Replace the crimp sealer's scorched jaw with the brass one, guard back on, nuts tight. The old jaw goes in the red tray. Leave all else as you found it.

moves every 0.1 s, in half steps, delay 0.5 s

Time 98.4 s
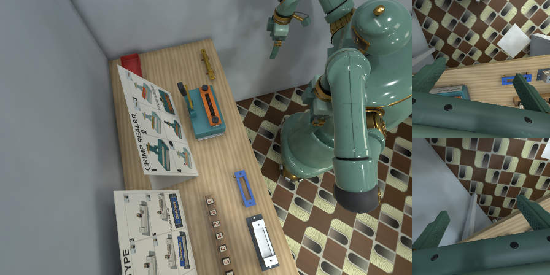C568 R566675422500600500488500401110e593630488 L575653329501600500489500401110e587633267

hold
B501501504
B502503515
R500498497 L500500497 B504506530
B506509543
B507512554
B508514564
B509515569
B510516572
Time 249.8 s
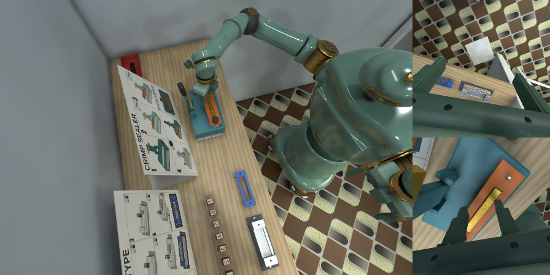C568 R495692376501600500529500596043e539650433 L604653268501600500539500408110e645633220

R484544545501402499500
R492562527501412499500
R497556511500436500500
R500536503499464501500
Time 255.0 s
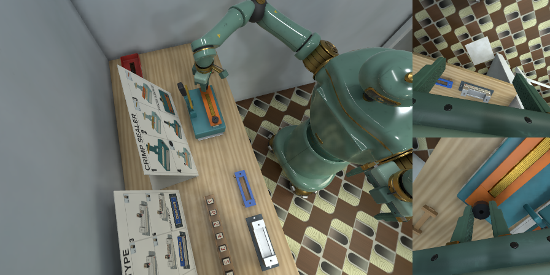C568 R495696387500600500469500405026e544646440 L604653268501600500539500408110e645633220

R500502500500596500500
R500502500499614501500
R501502501500614503500e498504504
R501502501501616501500
R501502501501616501500
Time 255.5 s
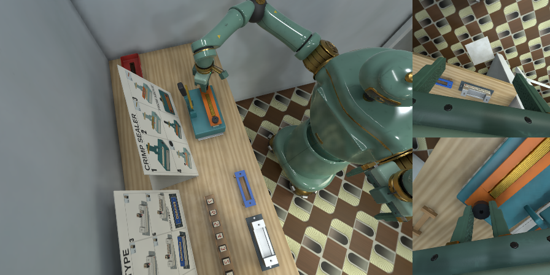C568 R495696387500600500464500407026e544647440 L604653268501600500539500408110e645633220

R501504501500614503500
R501504501500614503500
R501504501501616501500
R501504501501616501500
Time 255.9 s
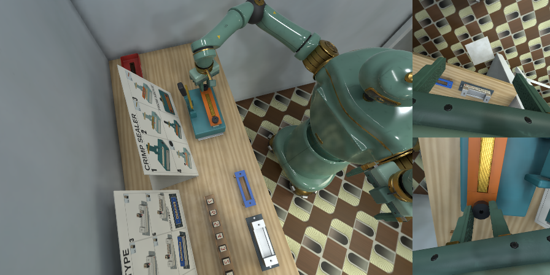C568 R495697387500600500407500464026e543648440 L604654268501600500539500408110e645633220

R503502500501612501500
R503502500501610501500
R503500500501608501500
R503500500501606501500
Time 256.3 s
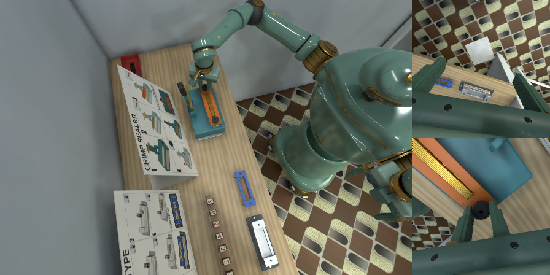C568 R495697387500600500412500548026e543651440 L604653268501600500539500408110e645633220

R503500500501608501500
R503498500501608501500
R504498499501608501500e499502499
R504496499501606501500
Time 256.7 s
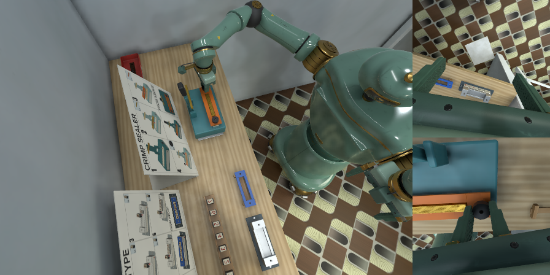C568 R495697387500600500477500597026e542653440 L604653268501600500539500408110e645633220

R504496499501606501500
R504496499500606500500
R503494497500608500500
R503494497500608500500
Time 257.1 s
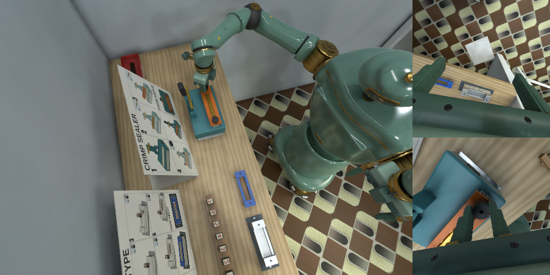C568 R495697387500600500554500584026e542655440 L604653268501600500539500408110e645633220

R503494497500606503500
R503492497500606503500
R503492497500608503500
R501490499500600503500
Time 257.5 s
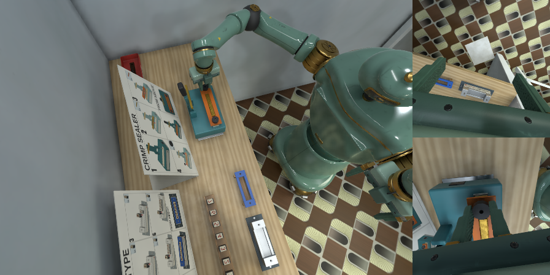C568 R495697388500600500598500519026e541657440 L604653268501600500539500408110e645633220

R501490499500562503500
R501490499500522503500
hold
hold
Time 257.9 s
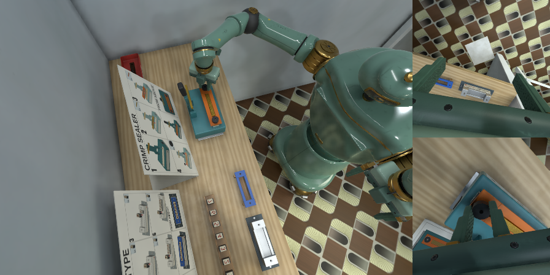C568 R495697388501600500582500443026e541660440 L604653269501600500539500408110e645633220

R501490499500500503516
hold
R501496499500500500500
hold
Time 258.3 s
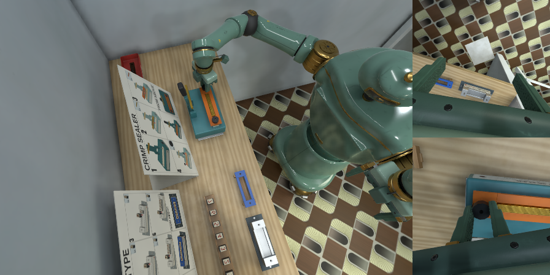C568 R495697387501600500555500416026e541662440 L604653268501600500539500408110e645633220

R501502501500492500500
R501498501500454500500
R501498501500412500500
R503500500501392499500
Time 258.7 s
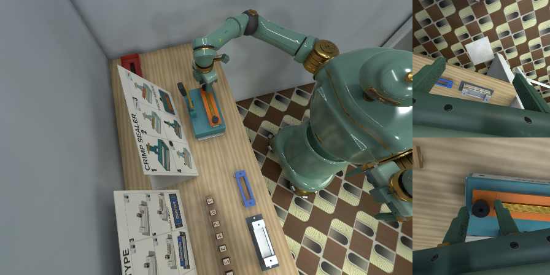C568 R495695387500600500555500416042e541661439 L604653268501600500539500408110e645633220

R501500501500388500500
R500498500500390500500
R501498501500388500500
R503498500500390500500
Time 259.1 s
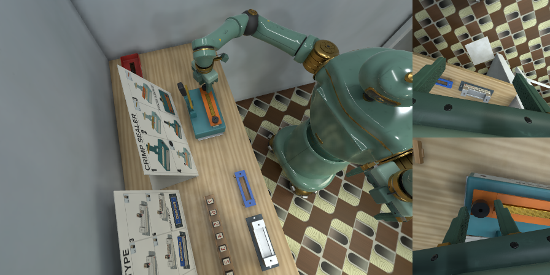C568 R495696387500600500573500432042e541660440 L604653268501600500539500408110e645633220

R501500501501390499500
R500498500501388499500
R500498500500388500500
R501498501499388499500
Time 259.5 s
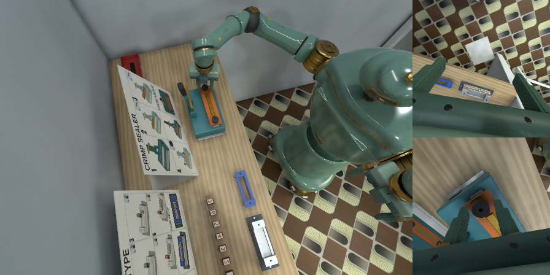C568 R495696387500600500600500509042e541657440 L604653268501600500539500408110e645633220

R503500500499390499500
R501500499500390500500
R501498501500388500500
R501498501500388500500
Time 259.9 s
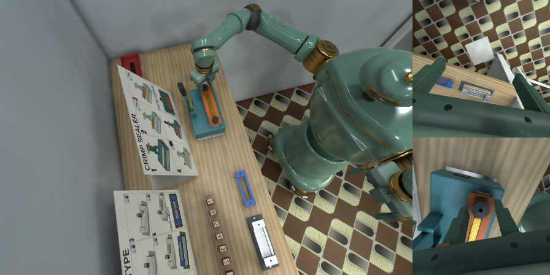C568 R495696387500600500559500581042e542654440 L604653268501600500539500408110e645633220

R501498501500390500500
R500500500500390500500
R501500499500388497500
R501498501500388497500
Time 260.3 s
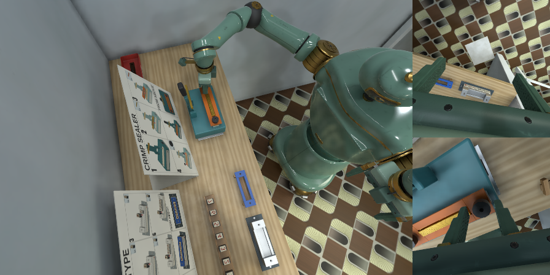C568 R495696387500600500479500598042e543652440 L604653268501600500539500408110e645633220

R501498501500388500500e503482500
R501498501500388500500
R501498499499388499500
R500500500499390499500
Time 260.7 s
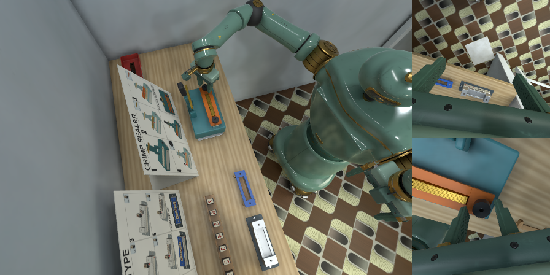C568 R495696387500600500413500549042e543650440 L604653268501600500539500408110e645633220

R501500501500390500500
R503498500501390499500
R500498500501396499500
R500498500500436500500
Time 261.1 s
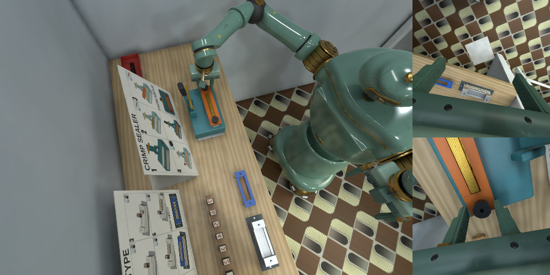C568 R495696387500600500406500467042e544647440 L604653268501600500539500408110e645633220

R501500501500478500500
hold
hold
R503498500500500500460
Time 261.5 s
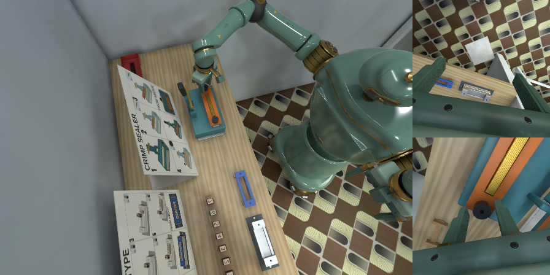C568 R495696387500600500461500408042e544646440 L604653268501600500539500408110e645633220

R503498500500500500460
R501498501500500500473
hold
R501498501500508500500
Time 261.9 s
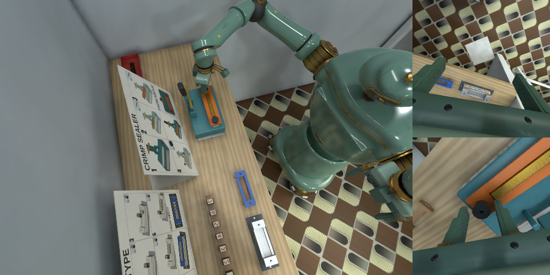C568 R495697387500600500479500402042e544646440 L604653268501600500539500408110e645633220

R500498500500548500500
R500498500499590501500
R501498501499608501500
R501498501499610501500
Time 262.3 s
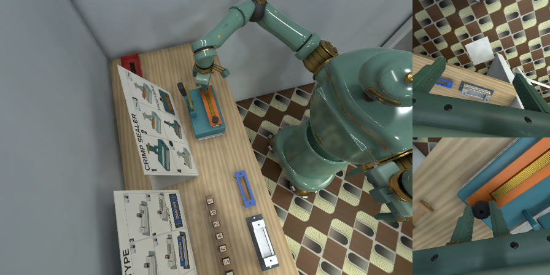C568 R495696387500600500480500402026e544646440 L604653268501600500539500408110e645633220

R501498501500610503500
R501498501500612503500
R501498501500612503500
R501498501500612503500e500506503
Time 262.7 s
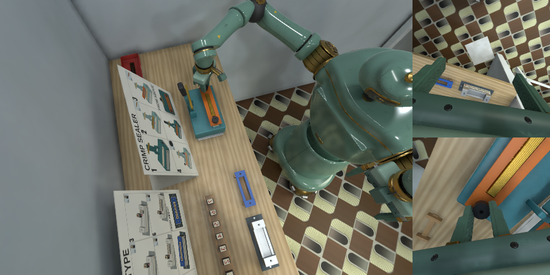C568 R495697387500600500438500421026e544647440 L604653268501600500539500408110e645633220

R503498503500610503500
R504498502500610503500
R504498502501612501500
R504498502501612501500
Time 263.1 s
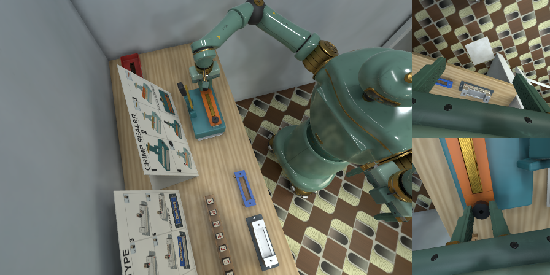C568 R495697387501600500400501494026e543649440 L604653268501600500539500408110e645633220

R504498502501610501500
R506498500501610501500
R506498500501612501500
R506498500501612501500
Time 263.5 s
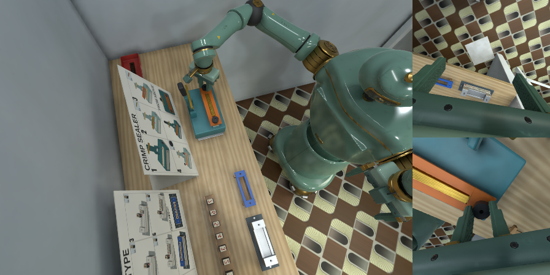C568 R495697387500600499429501570026e543651440 L604654268501600500539500408110e645633220

R506498500500612500500e497502497
R504498499500610500500
R504498499500610500500
R504498499500610500500
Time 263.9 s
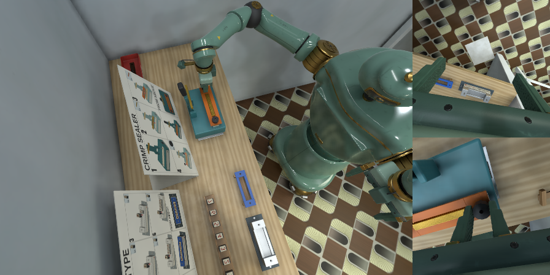C568 R495697387500600499506501600026e542654441 L604653268501600500539500408110e645633220

R504498499500612500500
R503498497500612500500
R503498497499610501500
R503498497499610501500
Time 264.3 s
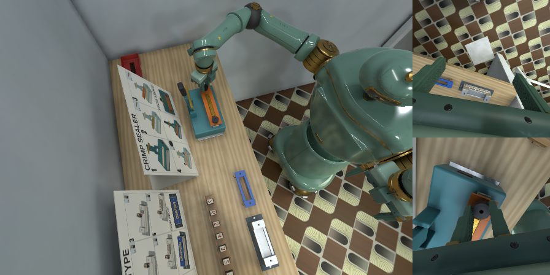C568 R495697388500600500578500562026e542655440 L604653269501600500539500408110e645633220

R503498497500610503500
R503498497500604503500
R501498499499566501500
hold
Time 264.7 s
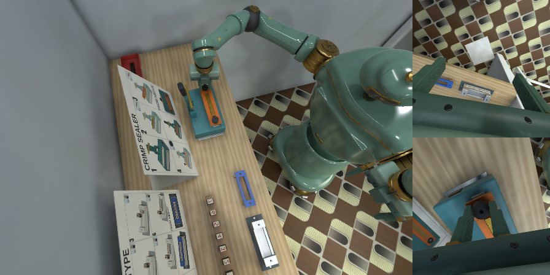C568 R495697388500600500598500482026e541659440 L604653269501600500539500408110e645633220

R500498497501502501500
hold
hold
R501498499500500500516
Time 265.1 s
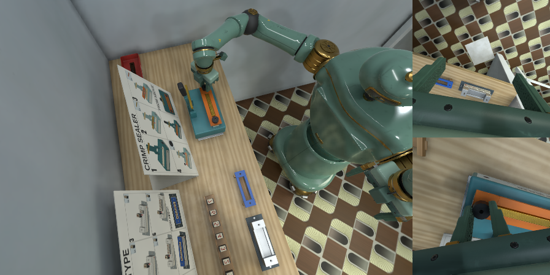C568 R495697388501600500558500418026e541661440 L604653268501600500539500408110e645633220

hold
hold
hold
R500498500500492503500
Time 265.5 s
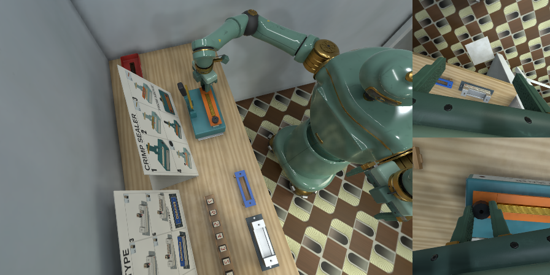C568 R495697388501600500554500416026e541661440 L604653269501600500539500408110e645633220

R500498500500452500500
R501498501500410500500
R501498501500392500500
R501500501500390500500
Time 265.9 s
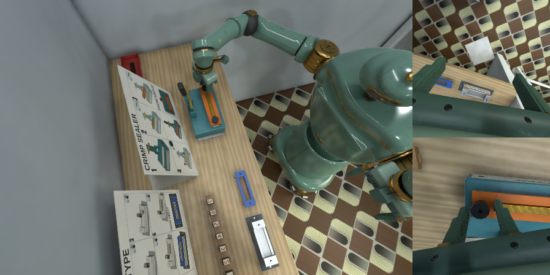C568 R495697387501600500554500416042e541661439 L604653268501600500539500408110e645633220

R500498500500390500500
R503498500501388499500
R503498500501388499500
R500498500500388500500
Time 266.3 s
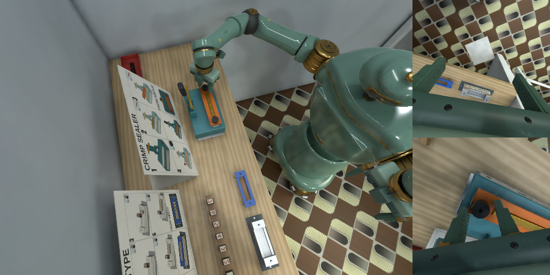C568 R495697387500600500586500449042e541660440 L604653268501600500539500408110e645633220

R500498500499390499500
R501500501499390499500
R501498501500390500500
R501498501500388500500
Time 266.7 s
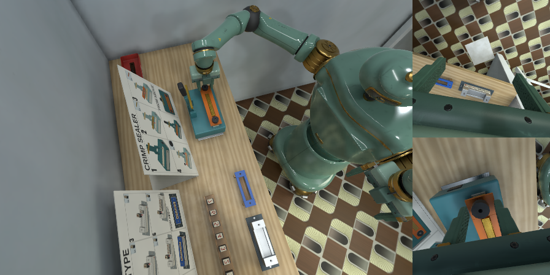C568 R495697387500600501592500540042e542656440 L604653268501600500539500408110e645633220

R501498499500388500500
R501500499500390500500
R501498501500390500500
R501498501500390500500
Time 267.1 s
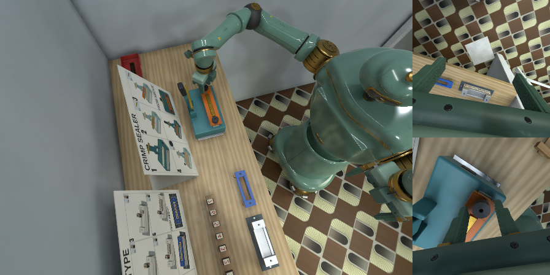C568 R495697387500600500531500595042e542654440 L604653268501600500539500408110e645633220

R501498501500388500500
R503498500500388497500
R500498500500388497500
R500500500500388500500
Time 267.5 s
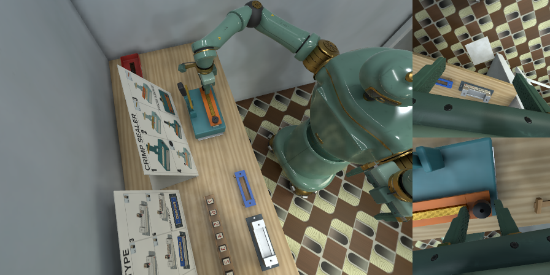C568 R495697387500600500449500586042e543652441 L604653268501600500539500408110e645633220

R501498501500390500500e503484500
R501498501500390500500
R500498500500388500500
R500498500500390497500
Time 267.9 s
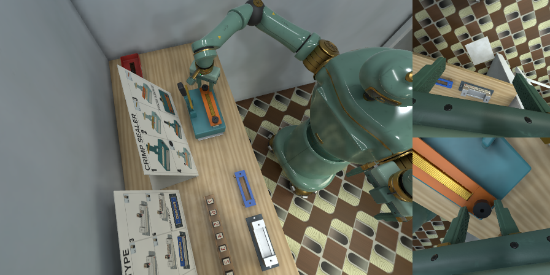C568 R495697387500600500402500519042e543650440 L604653268501600500539500408110e645633220

R501498501500390497500
R503498500500396500500
R501500501500434500500
hold
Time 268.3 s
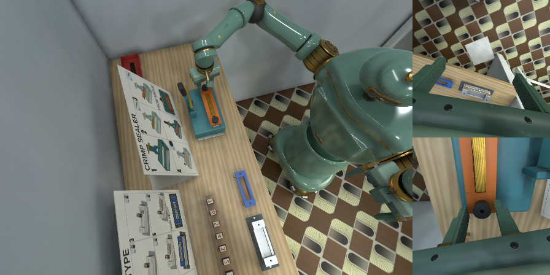C568 R495697387500600500421500439042e544647440 L604653268501600500539500408110e645633220

hold
hold
R503498500500500500460
R501498499500500500460
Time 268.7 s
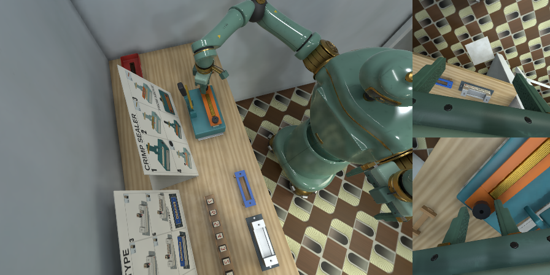C568 R495697387500600500478500402042e544646440 L604653268501600500539500408110e645633220

R500498500500500500463
hold
R500498500500508500500
R500498500500548500500
R500498500501590501500
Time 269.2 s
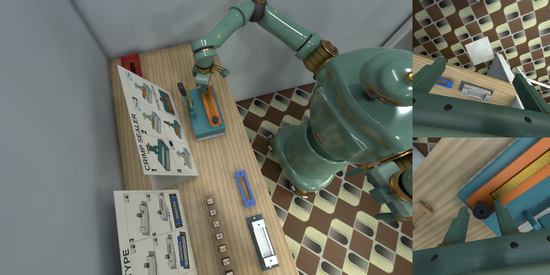C568 R495697387500600500479500402037e544646440 L604653268501600500539500408110e645633220

R501498501500606503500
R501498501500610503500
R501498501501612501500
R501498501501610501500
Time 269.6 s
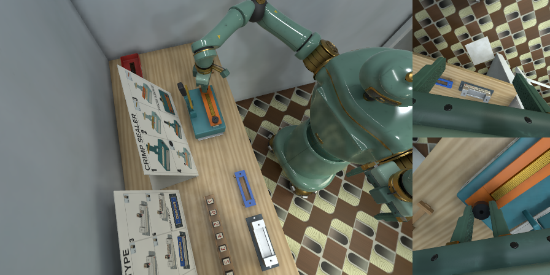C568 R495697387500600500472500404026e544646440 L604653268501600500539500408110e645633220

R501498501500610503500e500502503
R503498503500612503500
R503498503501612501500
R504498502501610501500
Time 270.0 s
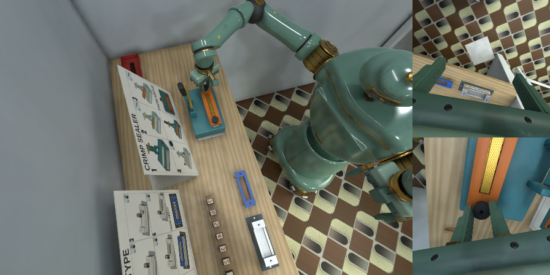C568 R495697387500600500411500454026e543648440 L604653268501600500539500408110e645633220

R504498502501610501500
R504498502501612501500
R504498502501612501500
R506498500501612501500
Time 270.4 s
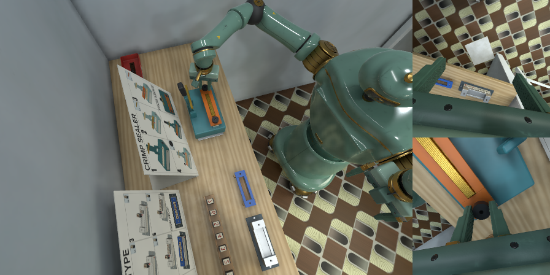C568 R495697387500600499406501535026e543650440 L604654268501600500539500408110e645633220

R506498500501612501500
R506498500501612501500
R506498500500610500500
R506498500500610500500
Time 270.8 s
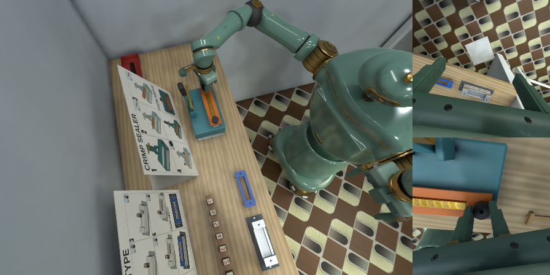C568 R495697387500600499464501593026e543652441 L604653268501600500539500408110e645633220

R506498497500612500500
R506498497500612500500
R506498497500610500500e497506497
R503498497500610500500
